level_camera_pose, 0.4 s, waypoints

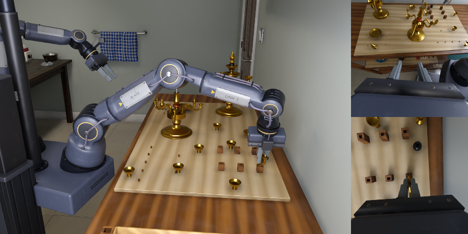R 289 513 938, 2 97 26, 99 0 -10, 8. L -288 352 1402, 66 73 -17, -25 0 -97, 42. Base. Camera 581, 0 36 93, 100 0 0
R572628485502597526599500490008 L428588600566573483475500403042 B500500500

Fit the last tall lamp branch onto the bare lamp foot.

R572617485503597525599500486000
